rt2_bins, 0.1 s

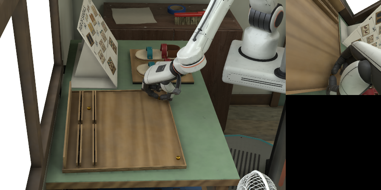R 400 388 11, -5 -37 -93, 99 -13 0, 0, tips 24 52 156, 26 79 158, 9 62 105, -14 57 94, -30 55 85. Base. Camera 86 1765 923, 23 -81 -54, -96 -29 4

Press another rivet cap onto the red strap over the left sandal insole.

0 128 128 128 128 128 128 255 129 130 127 129 126 127 128 128 125 128 128 126 128 128 125 128 128 128
